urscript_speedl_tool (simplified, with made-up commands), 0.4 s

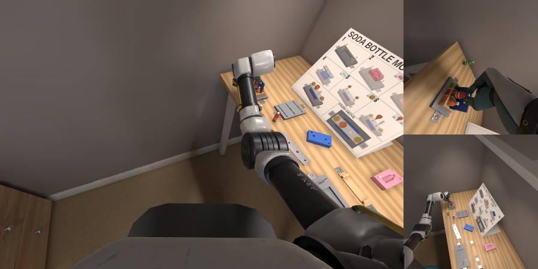R 251 526 646, 50 84 19, -33 -2 94, 0, tips 15 34 125, 17 52 126, 7 44 71, -10 41 63, -22 39 57. Base. Camera 615, 0 84 55, 100 0 0

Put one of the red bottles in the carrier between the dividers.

speedl(in_tool([0.023, -0.001, 0.043, 0.01, 0.24, 0.00]), a=5)
rq_move(254)
set_thumb([0.000, 0.000, 0.000])
set_index([0.000, 0.000, 0.000])
set_middle([0.000, 0.000, 0.000])
set_ring([0.000, 0.000, 0.000])
set_little([0.000, 0.000, 0.000])
set_base([0.000, 0.000, 0.000])
